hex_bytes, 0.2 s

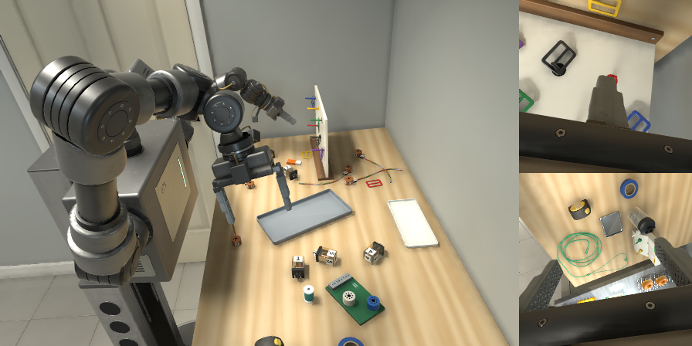R -57 491 595, 19 94 -27, 98 -21 -3, 110. L 55 721 1426, 72 69 -2, 2 1 100, 0. Base. Camera 879, -6 56 83, 99 11 0

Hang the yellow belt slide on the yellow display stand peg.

8008008008008008000008817B989F7FC86C7FFA2E800800800
